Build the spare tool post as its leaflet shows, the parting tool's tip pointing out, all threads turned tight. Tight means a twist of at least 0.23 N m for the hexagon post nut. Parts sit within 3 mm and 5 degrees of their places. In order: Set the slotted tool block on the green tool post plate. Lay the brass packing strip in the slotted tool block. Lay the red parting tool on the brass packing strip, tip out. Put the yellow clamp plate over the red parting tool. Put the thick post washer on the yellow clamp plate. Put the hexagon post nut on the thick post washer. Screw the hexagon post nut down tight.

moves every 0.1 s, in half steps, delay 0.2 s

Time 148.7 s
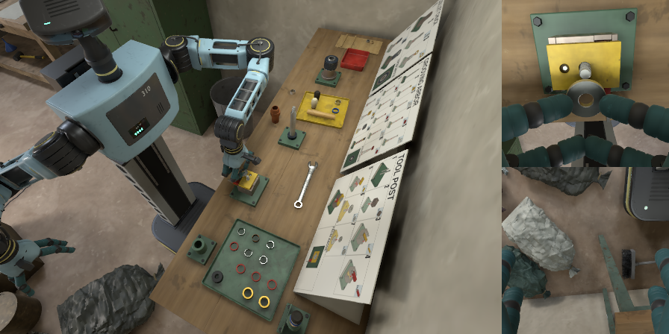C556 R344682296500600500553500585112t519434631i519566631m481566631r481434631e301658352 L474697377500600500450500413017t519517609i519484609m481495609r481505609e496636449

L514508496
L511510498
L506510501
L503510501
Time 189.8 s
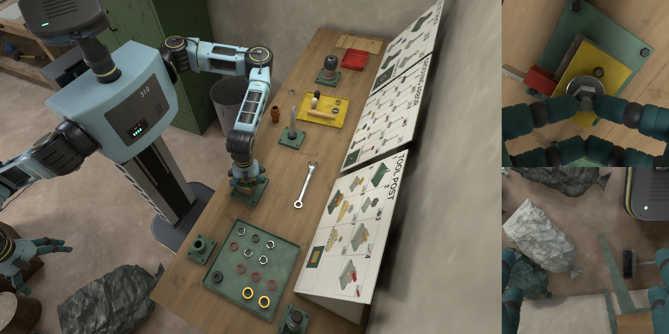C556 R341682297500600500554500584112t519434631i519566631m481566631r481434631e300658353 L479703368500600500597500476009t519513608i519487608m481494608r481506608e495639443

L482502519498650501500t500496498i500506497r500494496
L485502521500650500500i500507496m500506496
L489502524501648502500t500495497m500507495r500493495
L495502525501648502500i500508495
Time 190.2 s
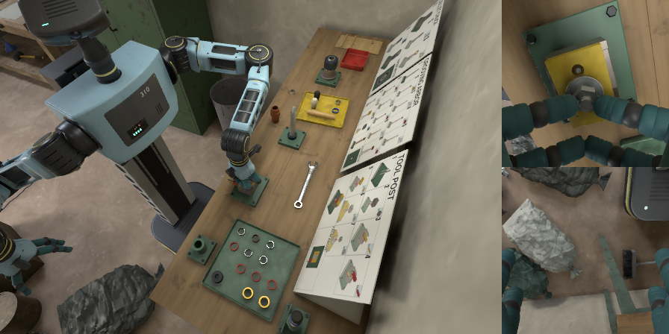C556 R341682297500600500554500584112t519434631i519566631m481566631r481434631e300658353 L476703371500600500546500411009t519513608i519487608m481494608r481505608e495637444

L500502526501650502500i500509495m500508495r500492495
L505502526500650500500t500494496i500509494m500508494r500492493
L511502524500650500500
L513502520500650500500t500493496i500511493m500509493r500491493
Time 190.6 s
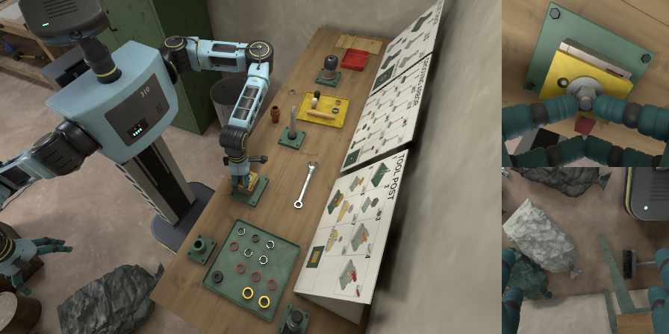C556 R341682297500600500554500584112t519434631i519566631m481566631r481434631e300658353 L476703374500600500475500403009t519513608i519487608m481494608r481505608e496637447

L518502517501650502500r500490492
L520502513501650502500t500493495i500512492m500510492e502490513
L523502509500648500500t500492494m500511491r500489491e501486509
L524502504500648500500i500513491
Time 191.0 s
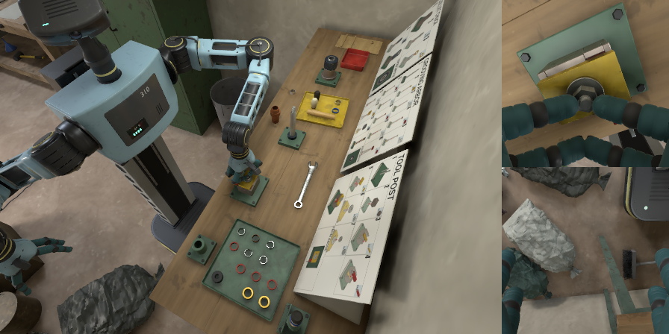C556 R341682297500600500554500584112t519434631i519566631m481566631r481434631e300658353 L478703377500600500411500454009t519512608i519487608m481494608r481505608e496636450

L523502499500648500500
L522502493500650500500t500491494i500514490m500512490r500488490
L520502490500650500500
L516502485500650500500t500490493i500515489m500513489r500487489
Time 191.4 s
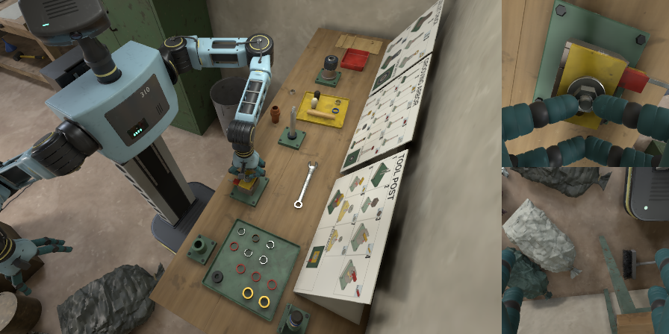C556 R341682297500600500554500584112t519434631i519566631m481566631r481434631e300658353 L482703377500600500410500545009t519512608i519487608m481495608r481505608e496634451

L512502482500648500500t500491494i500514490m500512490
L507502486501616497500t500496498i500507496m500506496r500494496
Lt500501500i500499500m500499500r500501500
L499502503501498497500t500503500i500497500m500497500r500503500
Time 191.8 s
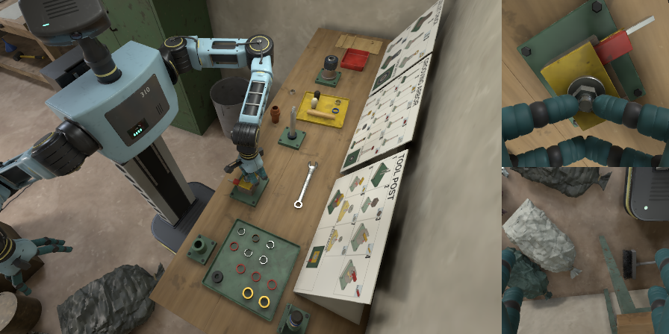C556 R341682297500600500554500584112t519434631i519566631m481566631r481434631e300658353 L485703374500600500470500595009t519512608i519487608m481495608r481505608e496634449

L496502512500432500500t500505500i500495500m500496499r500504499e501496509
L490502518500384500500t500509501i500491501m500489500r500511500
L487500520500362500500i500492502r500511501
L483498518500354500500t500502501i500498501m500492501r500509501
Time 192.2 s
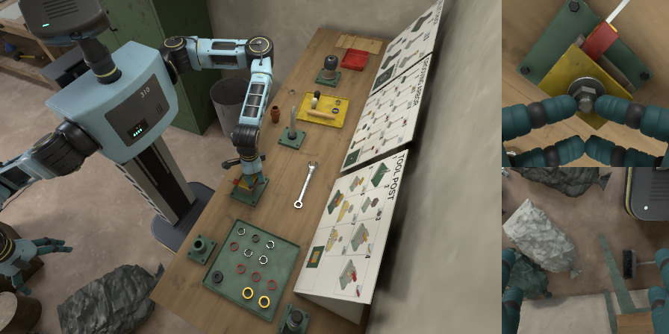C556 R341682296500600500554500584112t519434631i519566631m481566631r481434631e300658353 L485703375500600500460500592016t519516608i519484608m481491608r481508608e496634449

L479498516500352500500
L478498510499350498500t500498500
L476500506499350498500m500499500
L477500501500350500500e499502491
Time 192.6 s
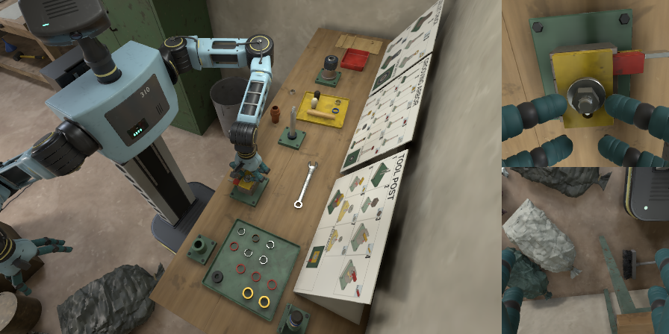C556 R341682297500600500554500584112t519434631i519566631m481566631r481434631e300658353 L482703377500600501406500534023t519520609i519480609m481482609r481519609e496635451

L476500496500352500500
L477500491500352500500
L480500487500350500500
L485498484500350500500
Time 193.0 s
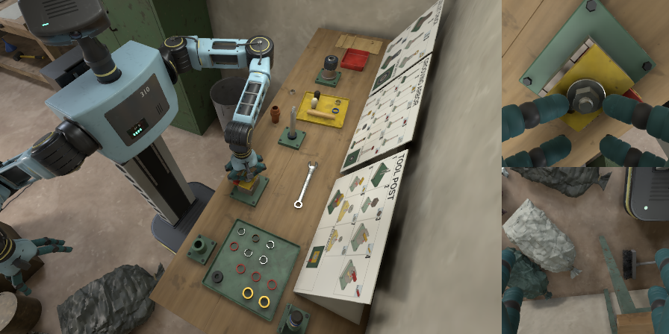C556 R341682297500600500554500584112t519434631i519566631m481566631r481434631e300658353 L478703377500600501417500444022t519519609i519481609m481481609r481519609e496636450

L488498482500350500500
L494498480499352498500
L499500479499352498500e498504482
L504500481499350498500e498500482
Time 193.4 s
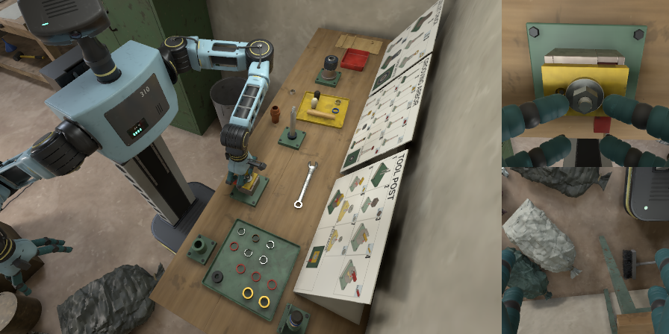C556 R341682296500600500554500584112t519434631i519566631m481566631r481434631e300658353 L476703373499600501487501401022t519519609i519481609m481481609r481519609e495637446

L509500480500350500500
L512498482500350500500
L516498487500352500500
L518498491499352498500
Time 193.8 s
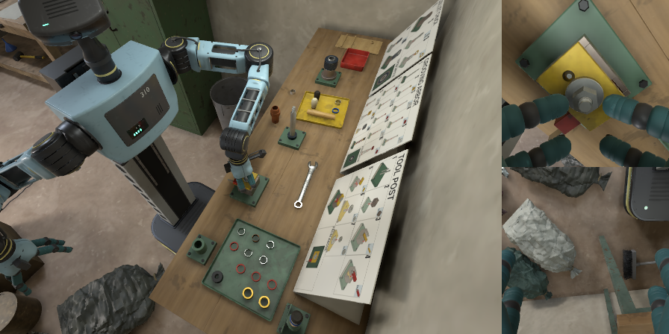C556 R341682296500600500554500584112t519434631i519566631m481566631r481434631e300658353 L477704370500600500565501424022t519519609i519481609m481481609r481519609e495638443

L521500496499352498500
L522500500499350498500
L524500504500350500500t500498500i500502500m500502500r500497500
L523498509500350500500t500495500i500505500m500505500r500495500
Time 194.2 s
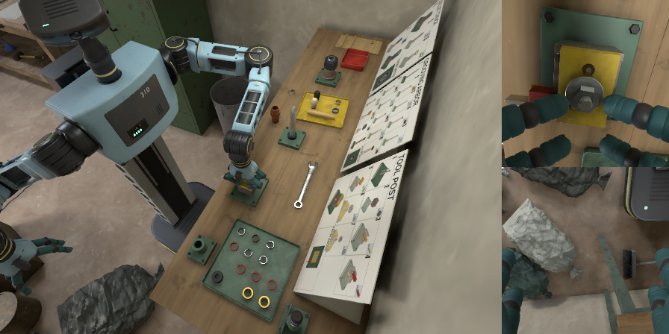C556 R341682296500600500554500584112t519434631i519566631m481566631r481434631e300658353 L480703368500600500600500497022t519519609i519481609m481481609r481519609e495639443

L520500513500352500500t500495500r500495500
L514500515500384500500t500495500i500505500m500505500r500495500e502502513
L508500509499430498500t501500500i500505500m500505500r500495500e502494511
Lt500501500i500499500m500505500r500495500e501498504
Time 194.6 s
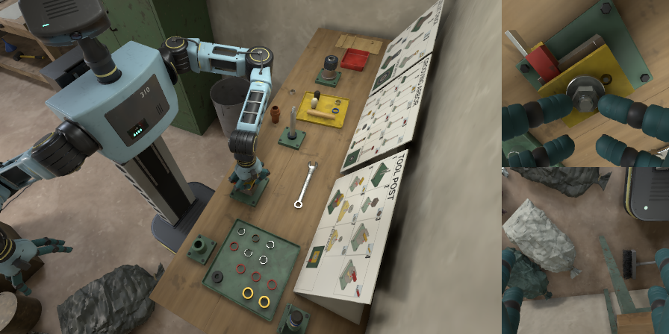C556 R341682296500600500554500584112t519434631i519566631m481566631r481434631e300658353 L483703369500600500576500565014t519515609i519485609m481485609r481515609e495641445

L499500503m500505500r500495500
Li500498500m500505500r500495500
Lm500505500r500495500
L499498503498500501500t500499499i500501499m500501499r500499499
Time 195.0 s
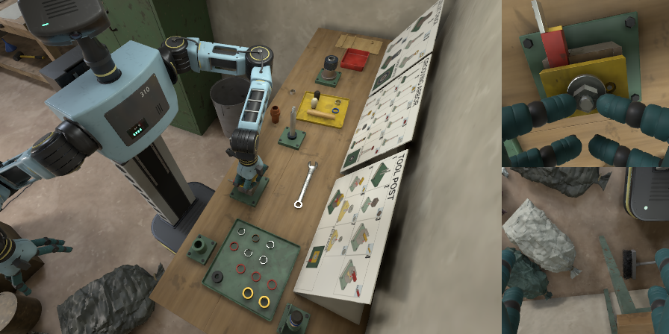C556 R341682296500600500554500584112t519434631i519566631m481566631r481434631e300658353 L484703370501600500561500579014t519515609i519485609m481491609r481509609e495641445

Lt500497498i500505497m500502497r500497497
Lm500503497
L498500501500514500500i500504498
L493500497500556500500i500502500r500497498
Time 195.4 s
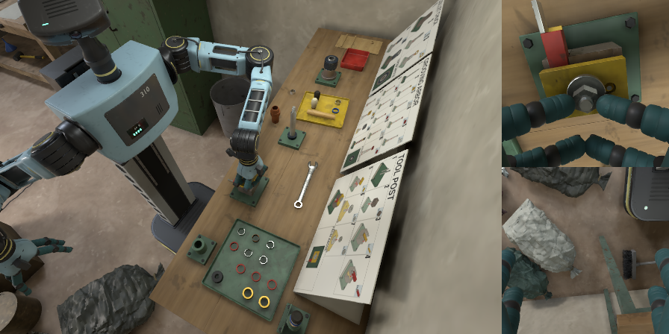C556 R341682297500600500554500584112t519434631i519566631m481566631r481434631e300658353 L484703370500600500561500579010t519514608i519488607m481493608r481506608e495641446

L487500494500598500500t500499500m500502499
L481500493500630500500
L478502495500642500500t500498500i500503499m500503499
L476502499500646500500m500504498r500496497
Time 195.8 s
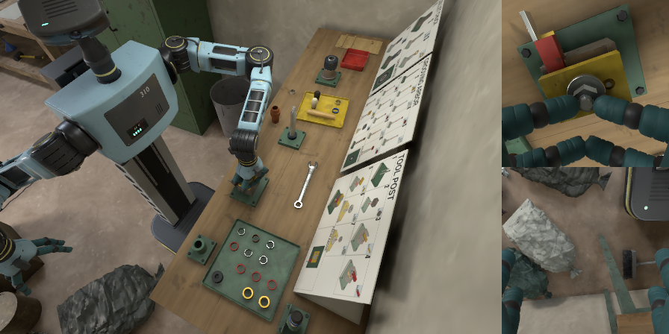C556 R341682296500600500554500584112t519434631i519566631m481566631r481434631e300658353 L483703369500600500584500555009t519513607i519488607m481494608r481506608e495640444

L476502504500648500500t500497499i500504498r500495497e500490493
L477502508500648500500i500505497m500505497r500494497e501490497
L478502514500648500500i500506496r500494496e502486503
L480502518498648501500t500496498i500507496m500506496r500493495
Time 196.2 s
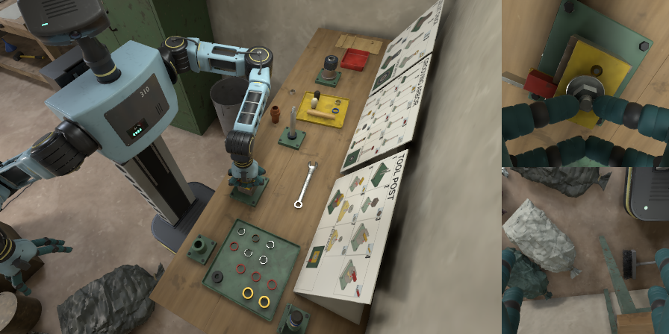C556 R341682296500600500554500584112t519434631i519566631m481566631r481434631e300658353 L479703368500600501594500466008t519512608i519488608m481494608r481506608e495639443

L485502521498648501500
L489502524498650501500t500495497i500508495m500507495r500493494
L493502526500648500500
L499502527500648500500i500509495m500508494r500491494
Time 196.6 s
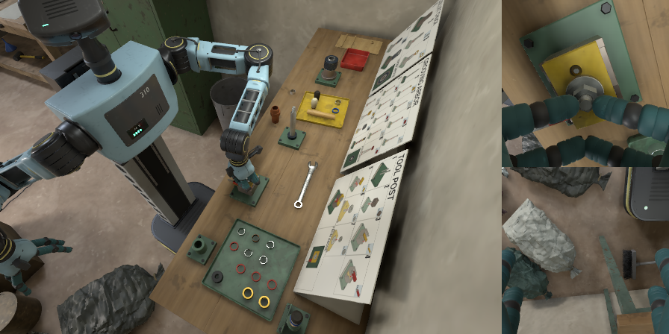C556 R341682297500600500554500584112t519434631i519566631m481566631r481434631e300658353 L476703371500600500538500408008t519512608i519488608m481494608r481505608e495637444

L503502527500648500500t500494496i500510494m500509493r500491493
L508502523501648502500
L511502521501648502500t500493496i500511493m500510493r500490492
L516502518501648502500e502490518
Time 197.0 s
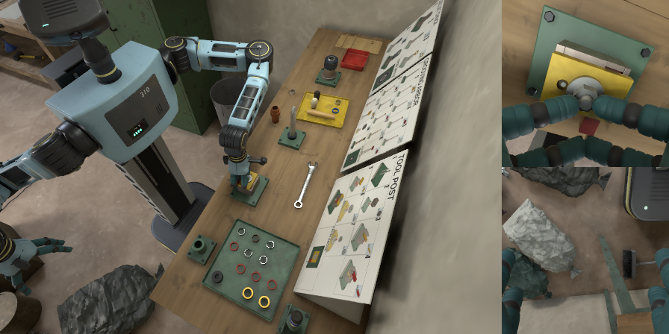C556 R341682297500600500554500584112t519434631i519566631m481566631r481434631e300658353 L476703375500600500467500406008t519512608i519488608m481494608r481505608e496637448

L519502514500650500500t500492495i500512491m500511491r500489491e502488518
L521502510500650500500e502488513
L523502506500648500500t500492494i500514490m500512490r500488489
L523502502500648500500
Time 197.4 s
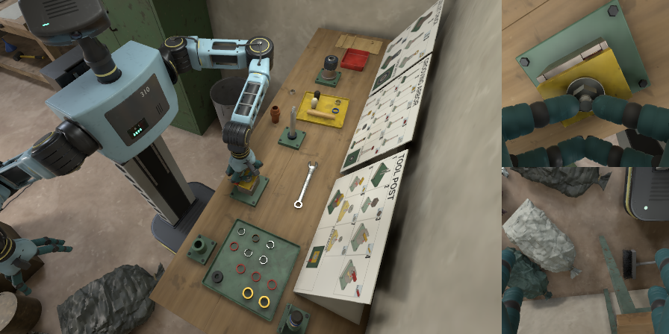C556 R341682297500600500554500584112t519434631i519566631m481566631r481434631e300658353 L479703377500600500408500461008t519512608i519488608m481495608r481505608e496635451

L522502497500648500500
L521502491500648500500t500491494i500514489m500513489r500486488
L518502488500648500500
L513502484500648500500t500490493i500515488m500514488r500485487
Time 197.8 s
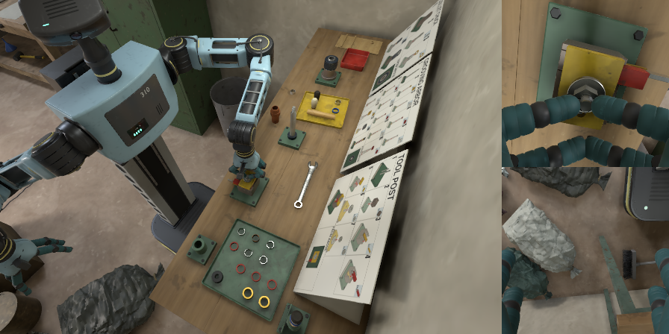C556 R341682297500600500554500584112t519434631i519566631m481566631r481434631e300658353 L483703377500600500414500552007t519512607i519489608m481495608r481505608e496635451

L511502483499636498500t500493496i500511493m500510492r500490492
L507502488501594497500t500498499i500503498m500502498r500498498
L501502497501536497500t500502500i500498500m500498500r500502500e500492493
L497502507500464500500t500504500i500496500m500496500r500504500
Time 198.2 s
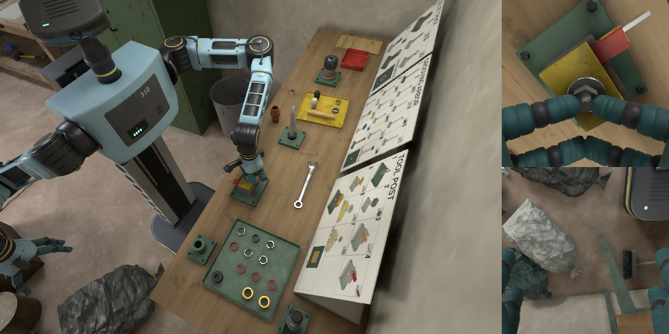C556 R341682296500600500554500584112t519434631i519566631m481566631r481434631e300658353 L485703374500600500467500594007t519512607i519489608m481495608r481505608e496635449

L494502516500406500500t500508501i500493501m500492500r500508500
L489500519500372500500t500509501i500491501m500489500r500511500
L484500520500358500500t500505501i500496501m500491501
L479498516500354500500t500500501m500494501
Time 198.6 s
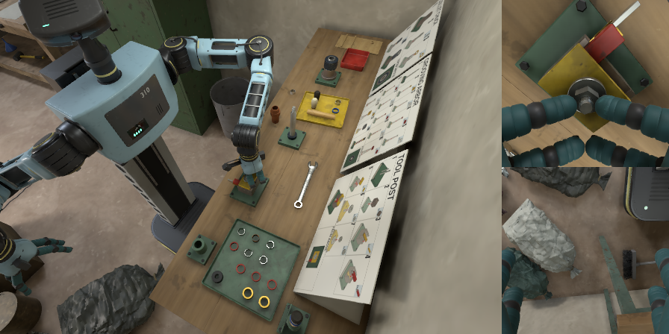C556 R341682296500600500554500584112t519434631i519566631m481566631r481434631e300658352 L484704376500600500441500581020t519519608i519483608m481487608r481513608e496634450

L477498513500352500500r500503501
L477498508500350500500
L476500504500350500500e499500496
L477500498500352500500r500501500
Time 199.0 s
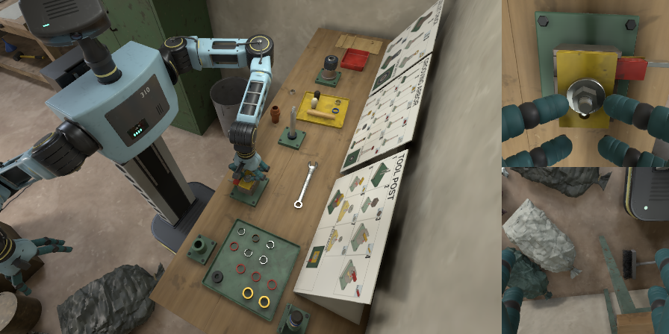C556 R341682297500600500554500584112t519434631i519566631m481566631r481434631e300658352 L481704377500600500402500522022t519519609i519481609m481482609r481518609e496635451

L477500494500352500500
L481500489500352500500
L483500485500352500500
L488500482500352500500
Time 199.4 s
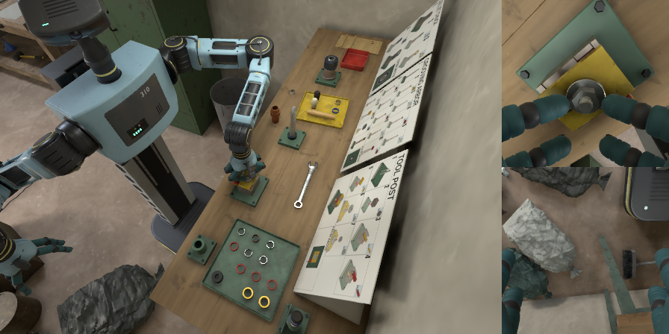C556 R341682297500600500554500584112t519434631i519566631m481566631r481434631e300658353 L477704376500600500425500434022t519519609i519481609m481481609r481519609e496636449

L491498479500352500500
L496498479499350498500
L501498480499352498500e496504476
L507500481500352500500e497504481
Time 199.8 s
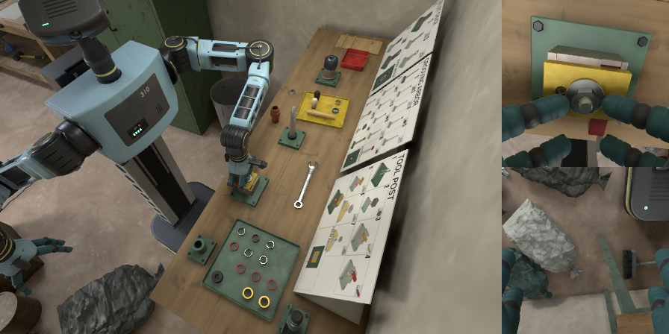C556 R341682296500600500554500584112t519434631i519566631m481566631r481434631e300658353 L476704373499600500488500401022t519519609i519481609m481481609r481519609e495638446

L510500482500352500500e497502481
L515500486500352500500
L517498489500352500500
L520498494500352500500
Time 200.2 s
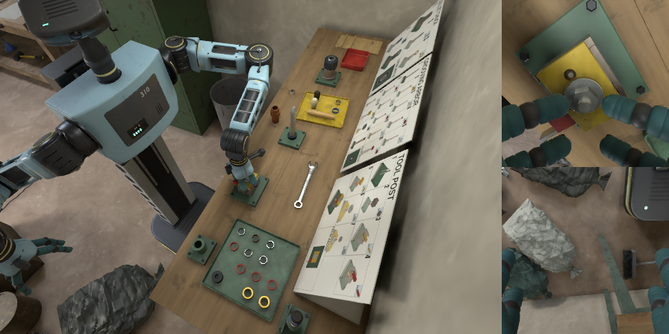C556 R341682296500600500554500584112t519434631i519566631m481566631r481434631e300658353 L477704370500600500566500425022t519519609i519481609m481481609r481519609e495638443

L522498497500352500500
L523500502499352498500
L523500506499350498500t500495500i500504501m500505500r500495500
L520500513500350500500
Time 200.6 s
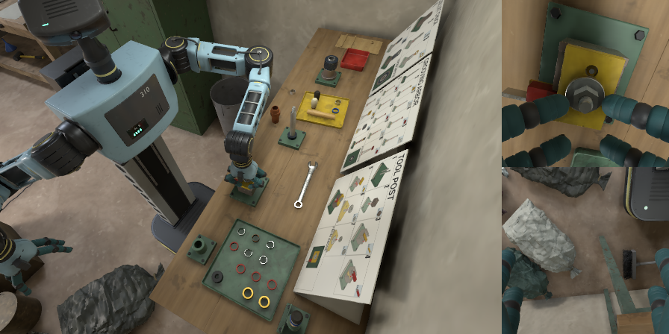C556 R341682296500600500554500584112t519434631i519566631m481566631r481434631e300658353 L481704368500600500600500508022t519519609i519481609m481481609r481519609e495640443

L517500515500366500500t500495500i500505500m500505500r500495500
L510498512500408500500t500499500i500505500m500505500r500495500e502496511
Lt500501500i500503500m500505500r500495500e502494506
L502498503500482500500i500499500m500505500r500495500
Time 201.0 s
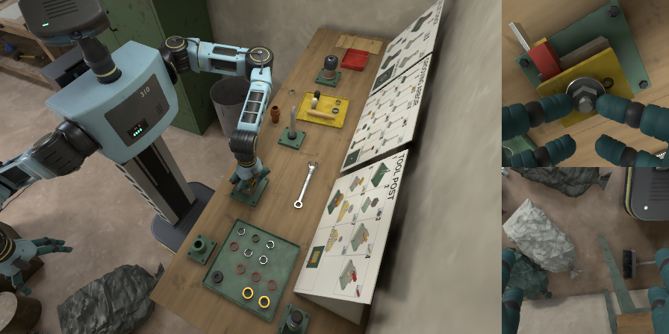C556 R341682297500600500554500584112t519434631i519566631m481566631r481434631e300658353 L484704370500600500571500570013t519514609i519485609m481486609r481514609e495641445

L499500503500494500500m500505500r500495500
Lm500505500r500495500
L499500503m500505500r500495500
L499500503500502500500t500495497i500508496m500505496r500495496
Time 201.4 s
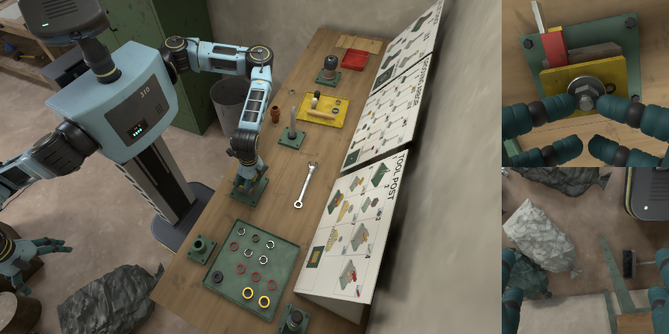C556 R341682296500600500554500584112t519434631i519566631m481566631r481434631e300658353 L484704370500600500561500579014t519515609i519485609m481493609r481508609e495640445

L494500499500536500500t500489492i500517488m500513488r500487488
L488500493500582500500t500488491i500518486m500515485r500485485
L483500492500622500500t500491494i500514490m500512489r500487488
L480502494500644500500t500491494i500514490m500513489r500487489
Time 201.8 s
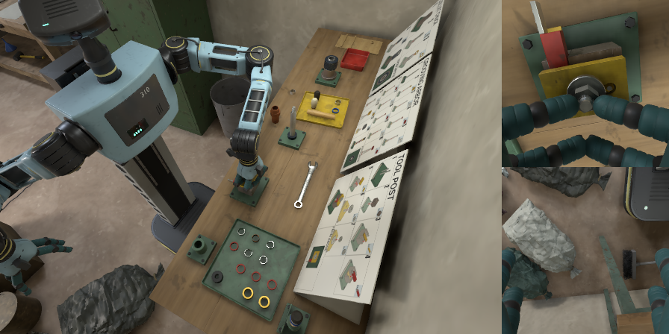C556 R341682296500600500554500584112t519434631i519566631m481566631r481434631e300658353 L483704369500600500573500568007t519512607i519489607m481495607r481505607e495640445

L476502499500652500500i500514489r500486488
L475502502500656500500t500490493i500515488m500514488
L477502508498656501500
L477502513498656501500i500516488m500514487r500485487
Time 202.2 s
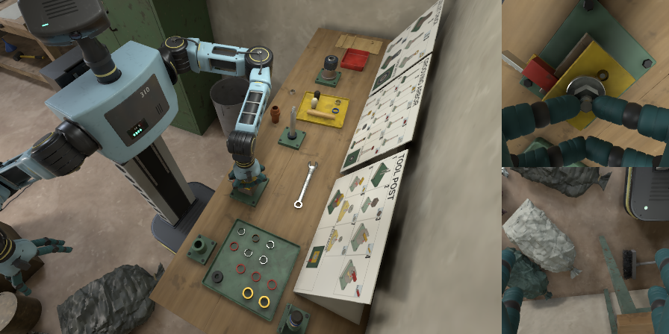C556 R341682296500600500554500584112t519434631i519566631m481566631r481434631e300658353 L480704368500600500600500503007t519512607i519489607m481495607r481505607e495640443

L480502518498656501500t500489492i500517487m500515486r500485486e502490506
L483502521500656500500e503486512
L489502524500656500500i500517485m500516485r500484484
L493502526500656500500
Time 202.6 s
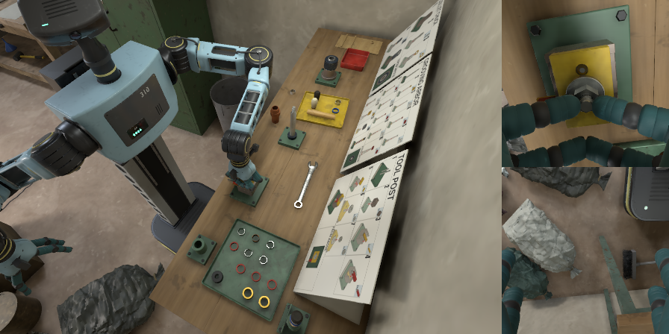C556 R341682297500600500554500584112t519434631i519566631m481566631r481434631e300658353 L477704370500600500566500425007t519512607i519489608m481496607r481505607e495638444

L499502527498656501500t500488491i500518484m500516484r500483484
L503502527501656502500
L509502525501656502500t500487490i500519483m500517483r500482483
L514502522500656500500
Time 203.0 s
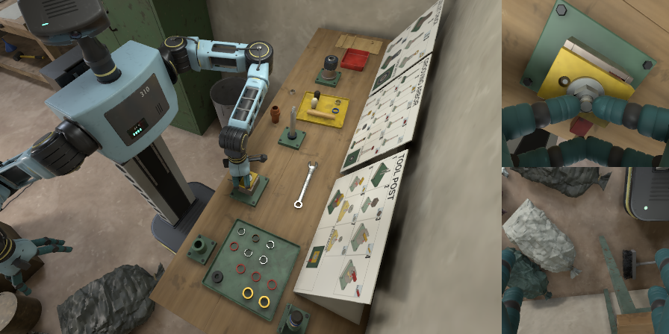C556 R341682297500600500554500584112t519434631i519566631m481566631r481434631e300658353 L476704374500600500474500403007t519512607i519489608m481496607r481505607e496637447

L518502520500656500500t500486489i500520481m500518481r500482481
L521502515500656500500
L523502509500656500500e501488509
L524502504501654502500
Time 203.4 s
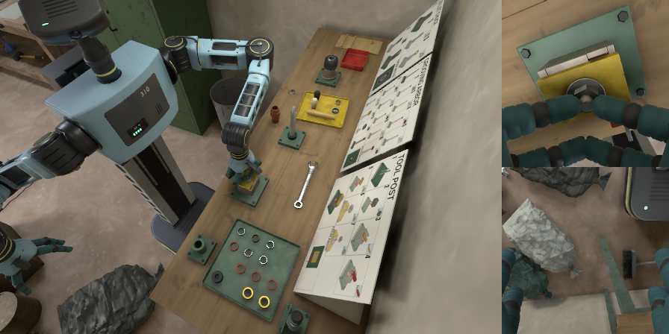C556 R341682297500600500554500584112t519434631i519566631m481566631r481434631e300658353 L479704377500600500409500458007t519512607i519489608m481496607r481505607e496636451

L518502502500622500500
L510502501500574500500
hold
hold
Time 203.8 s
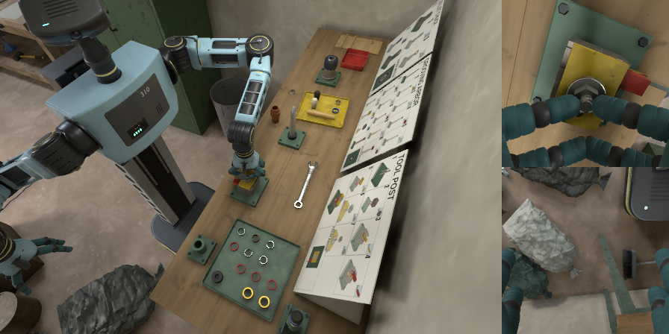C556 R341682297500600500554500584112t519434631i519566631m481566631r481434631e300658353 L482704377500600500403500524007t519512607i519489608m481496607r481505607e496635451

hold
hold
L499502503502500499500t500491493i500514488m500513488r500487488
Lt500498499i500504498m500503498r500497498
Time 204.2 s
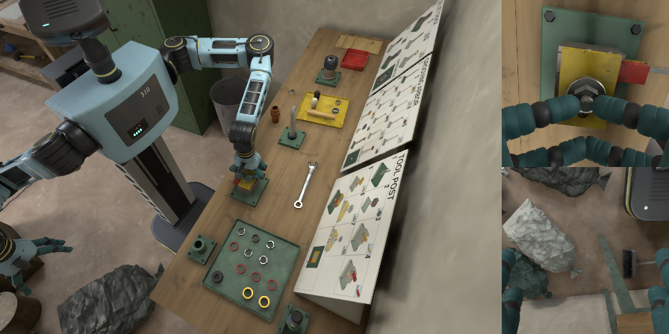C556 R341682297500600500554500584112t519434631i519566631m481566631r481434631e300658353 L482704377500600500405500533007t519512607i519489608m481496607r481505607e496635451

Lt500502500i500498500m500498500r500502500
L498502504500492500500t500504500i500496500m500497500r500503500
L491502504500458500500t500508501i500493501m500492500r500508500
L486500504500418500500t500507501i500490501m500489500r500511500
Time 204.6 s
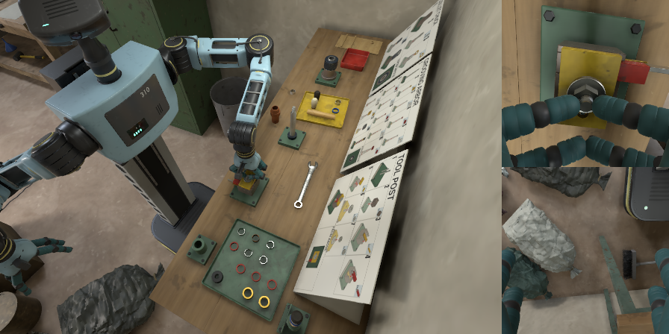C556 R341682296500600500554500584112t519434631i519566631m481566631r481434631e300658353 L482704377500600500405500532009t519513607i519488607m481493608r481507608e496635451

L482498502500386500500t500503501i500492502m500490501r500510501
L480498499500372500500t500496501i500503501m500504501r500496501
L478500495500368500500t500496501i500504501m500504501r500496501
L480500494500374500500t500496500i500505500r500495500e500500488
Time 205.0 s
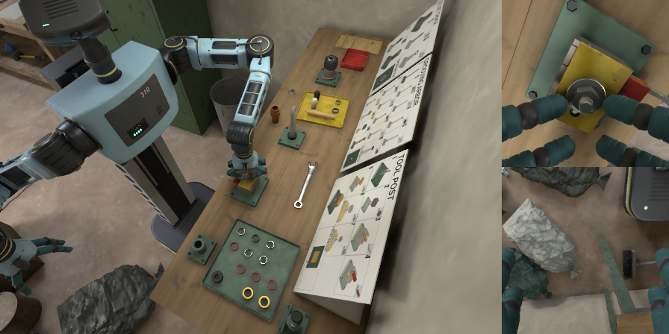C556 R341682297500600500554500584112t519434631i519566631m481566631r481434631e300658353 L480704377500600501402500479022t519518609i519480609m481485609r481516609e496636451

L485500495499408498500t500495500i500505500m500505500r500495500e500496493
L492498498499448498500t500495500i500505500m500505500r500495500e499500496
Lt500501500i500505500m500505500r500495500
L499500503501494502500t500502500i500499500m500505500r500495500
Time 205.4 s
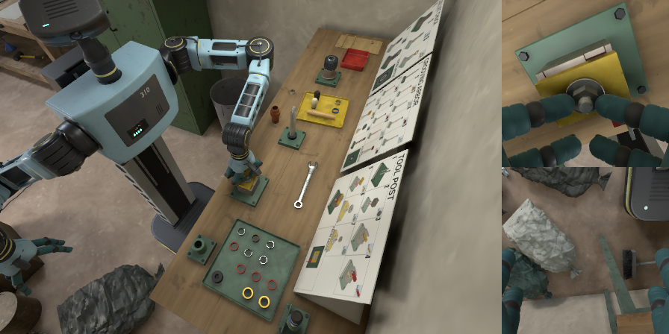C556 R341682296500600500554500584112t519434631i519566631m481566631r481434631e300658353 L477704376500600500429500429010t519513609i519486610m481492609r481508609e496636449

Lt500497498i500504497m500503497r500497497
L499500503500500500500t500495498
L498500501
L499502503500500500500m500502498r500498498
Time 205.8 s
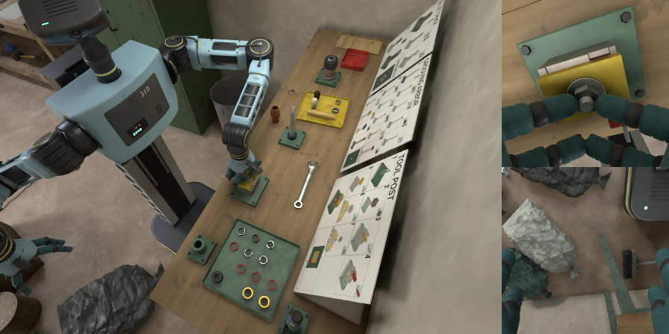C556 R341682297500600500554500584112t519434631i519566631m481566631r481434631e300658353 L477704376500600501430500428008t519512608i519488608m481494608r481507609e496636449

Li500504498m500503498r500497498
Lt500497499
Lt500497498i500505497m500504497r500496497
hold
Lt500496498i500507497m500505497r500495497
hold
Lt500495497i500508496m500506496r500494496
L499502503
Lt500494496i500509494m500507495r500493495
hold
Lt500493496i500510493m500508494r500492494
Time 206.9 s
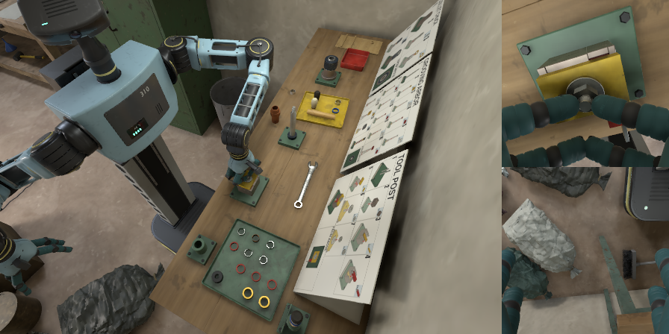C556 R341682297500600500554500584112t519434631i519566631m481566631r481434631e300658353 L477704376500600501430501428007t519512608i519488608m481495607r481506607e496636449

hold
L501502504500508500500t500492495i500511492m500509493r500491493
L503502505500522500500
L504502507500534500500t500492494i500512491m500510492r500490492
L504502507498542501500
L507502507498546501500t500491494i500514490m500511491r500489491
